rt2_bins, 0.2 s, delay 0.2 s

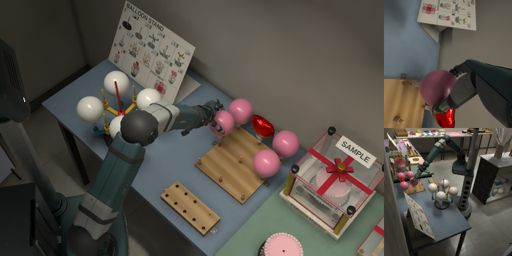R 547 466 187, 57 -8 -82, 14 99 0, 84, tips 15 -2 125, 21 98 126, 4 96 125. Base. Camera 243 -533 1597, 11 57 -82, 98 -18 1

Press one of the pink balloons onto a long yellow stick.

0 113 142 160 128 128 136 76 128 128 128 128 128 128 128 128 128 128 128 128
